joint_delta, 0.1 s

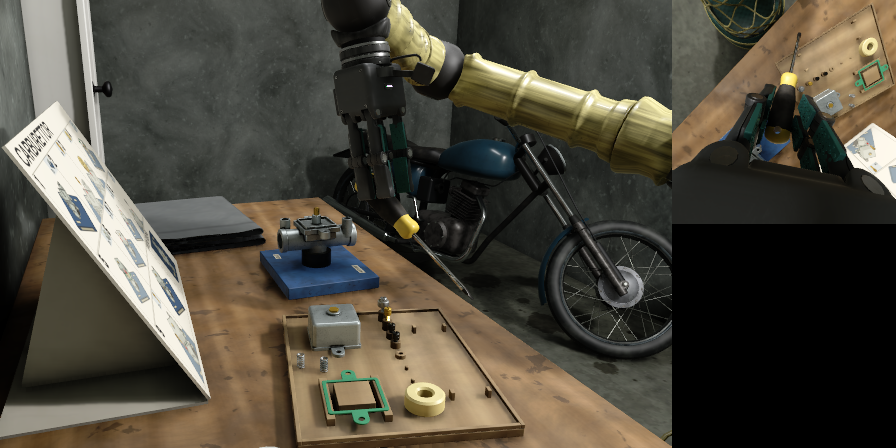R joints 108 44 93 109 121 94 -68, 623 -94 997, -16 18 -97, 69 73 2, 32. Torso joints 448. Camera 746 655 1164, -8 -96 -28, -100 8 1

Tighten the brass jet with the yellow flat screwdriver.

R535494514503418577338468
